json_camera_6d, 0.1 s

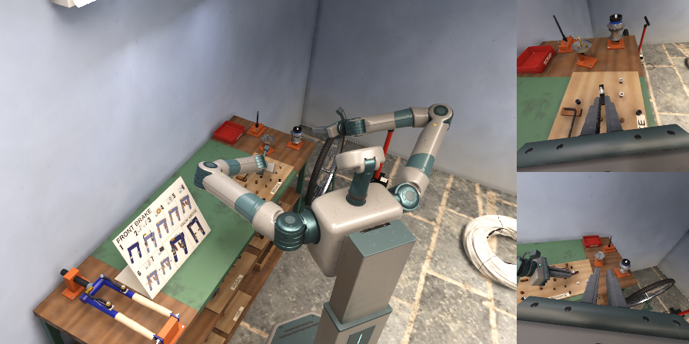R 280 -202 2154, -56 -3 82, 77 -38 51, 16. L 38 -20 2316, 16 7 99, 96 23 -17, 11. Base. Camera 1568, 6 -75 -66
{"right": {"position": [0.280, -0.202, 2.154], "rotation": [-0.300, -0.923, -0.239, 0.769, -0.383, 0.512], "gripper": 0.016}, "left": {"position": [0.038, -0.020, 2.316], "rotation": [0.239, -0.971, 0.032, 0.958, 0.230, -0.169], "gripper": 0.011}, "base": [0.000, 0.000, 0.000]}

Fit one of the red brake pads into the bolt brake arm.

{"right": {"position": [0.280, -0.202, 2.153], "rotation": [-0.301, -0.923, -0.239, 0.769, -0.383, 0.512], "gripper": 0.016}, "left": {"position": [0.014, -0.029, 2.266], "rotation": [0.199, -0.980, 0.012, 0.973, 0.196, -0.119], "gripper": 0.007}, "base": [0.000, 0.000, -0.001]}
